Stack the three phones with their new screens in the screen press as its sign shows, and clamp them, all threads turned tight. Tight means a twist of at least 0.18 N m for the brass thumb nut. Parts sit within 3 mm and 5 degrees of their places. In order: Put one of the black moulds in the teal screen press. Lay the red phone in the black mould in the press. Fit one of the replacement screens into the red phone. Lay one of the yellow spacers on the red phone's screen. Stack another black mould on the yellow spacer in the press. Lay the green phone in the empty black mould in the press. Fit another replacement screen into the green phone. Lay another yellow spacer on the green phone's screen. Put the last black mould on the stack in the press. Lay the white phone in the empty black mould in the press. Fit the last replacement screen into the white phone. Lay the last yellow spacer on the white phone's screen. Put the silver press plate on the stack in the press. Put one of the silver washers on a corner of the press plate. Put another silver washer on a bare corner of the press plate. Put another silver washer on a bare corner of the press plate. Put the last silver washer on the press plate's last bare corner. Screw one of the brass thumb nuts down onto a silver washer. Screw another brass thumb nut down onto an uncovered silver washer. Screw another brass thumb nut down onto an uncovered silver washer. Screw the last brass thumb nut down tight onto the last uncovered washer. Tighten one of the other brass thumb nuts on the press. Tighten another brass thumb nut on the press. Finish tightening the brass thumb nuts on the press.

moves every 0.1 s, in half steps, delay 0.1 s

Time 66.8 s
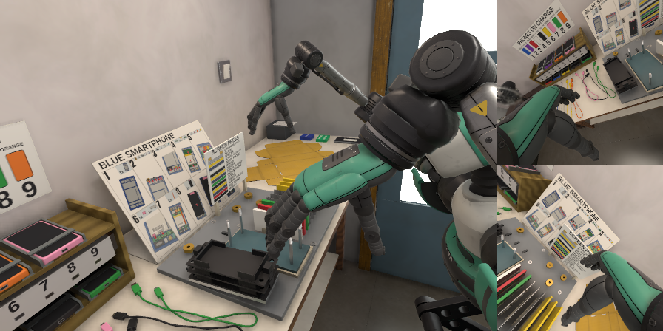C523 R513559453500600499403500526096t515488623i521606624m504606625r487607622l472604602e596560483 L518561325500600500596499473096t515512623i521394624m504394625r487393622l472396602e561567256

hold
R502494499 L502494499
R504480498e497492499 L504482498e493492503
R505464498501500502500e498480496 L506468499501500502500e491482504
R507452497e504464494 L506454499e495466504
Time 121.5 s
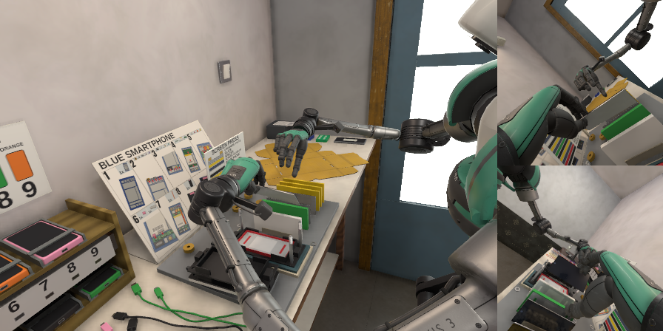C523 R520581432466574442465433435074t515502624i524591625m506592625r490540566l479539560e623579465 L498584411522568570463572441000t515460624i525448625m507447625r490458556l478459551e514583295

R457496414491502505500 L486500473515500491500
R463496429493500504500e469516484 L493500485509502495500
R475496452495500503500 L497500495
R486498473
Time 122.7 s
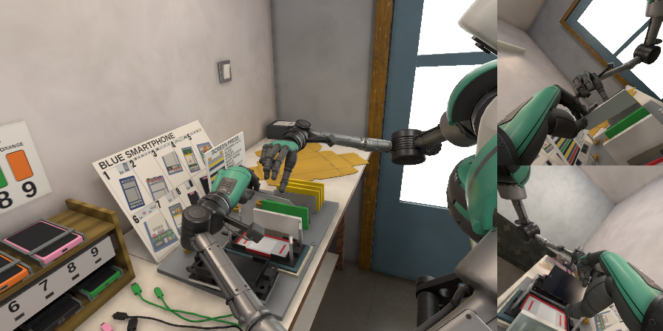C523 R510580413463568437467427440074t515502624i524591625m506592625r490540566l479539560e614585459 L495583407526560576468580449000t515460624i525448625m507447625r490458556l478459551e518588292

R491522473508510505500
R489522474506508506500
R489520478
R491516485
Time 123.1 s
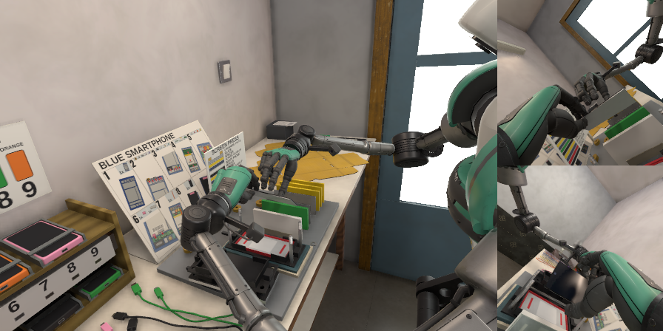C523 R508584408457570442466429438074t515502624i524591625m506592625r490540566l479539560e615587458 L495583407526560576468580449000t515460624i524448625m507447625r490457556l478458551e518588293

R493510493
hold
hold
L502500499
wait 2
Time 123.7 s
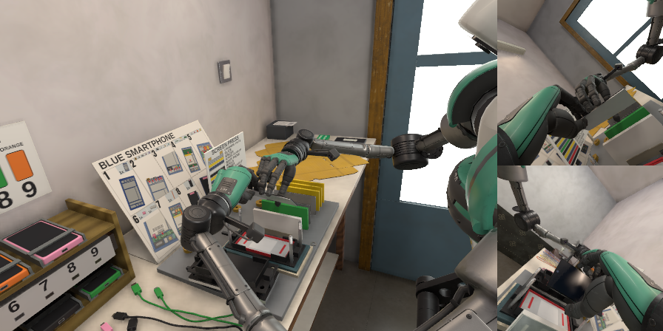C523 R507586407457570443466429438074t515502624i524591625m506592625r490540566l479539560e614588457 L495583407526560576468580449000t515460624i524448625m507447625r490457556l478458551e518588292

R501498502499496498500
R502498503499494498500
hold
R500498500500498500500
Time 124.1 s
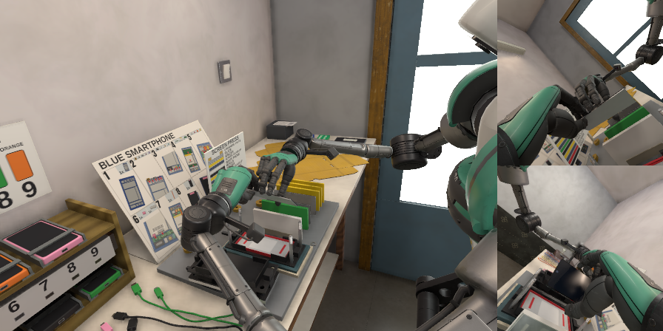C523 R507586407459570441468429438074t515502624i524591625m506592625r490540566l479539560e613588457 L495583407526560576468580449000t515460624i524448625m507447625r490457556l478458551e518588292

R500498500
hold
hold
R500502500
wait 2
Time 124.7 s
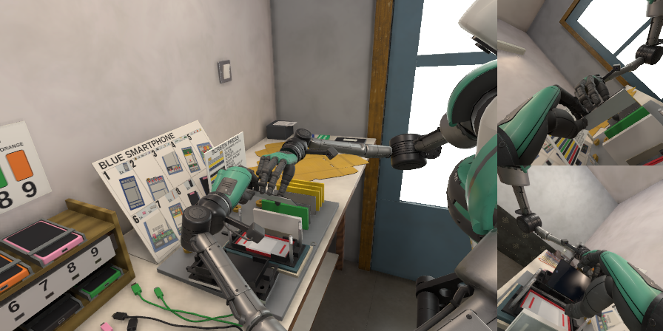C523 R507586407459570441468429438074t515502624i524591625m506592625r490540566l479539560e613588457 L495583407526560576468580449000t515460624i524448625m507447625r490457556l478458551e518588292

hold
Rt500502500i500497500m500497500
Rt500505500i500494500m500495500
Rm500495500
Rt500504500i500495500m500495500
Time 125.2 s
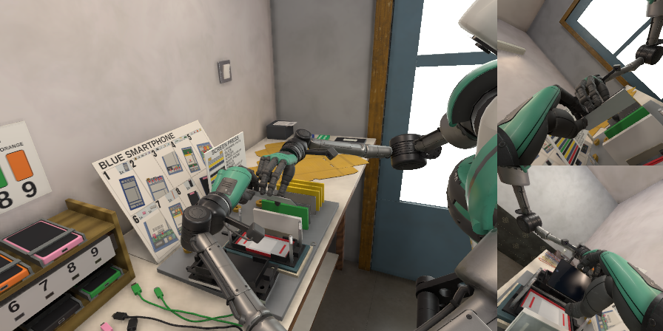C523 R507586407459570441468429438068t515505624i524587625m506588626r490540566l479539560e613588457 L495583407526560576468580449000t515460624i524448625m507447625r490457556l478458551e518588292

Rt500504500i500495500m500495500
Rt500504500i500495500m500495500
Rt500504500i500495500m500495500
Rt500501500i500499500m500499500
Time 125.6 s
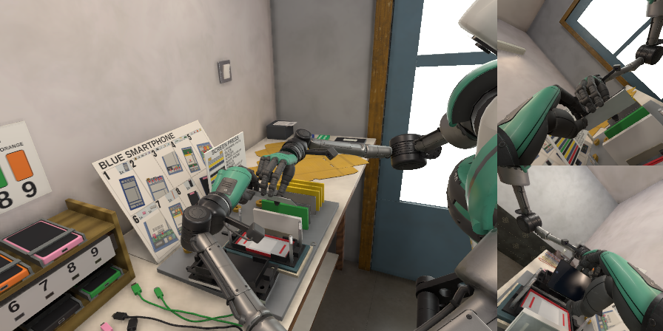C523 R507586407459570441468429438059t515508624i524582625m506583626r490540566l479539560e613588457 L495583407526560576468580449000t515460624i524448625m507447625r490457556l478458551e518588292

Rt501509500i499496500m500496499r500500499l500500499
Rt501519498i499492499m500492498r500500497l500500497
Rt502525497i499489499m500489497l501500497
Rt501523497i499488499r500500497
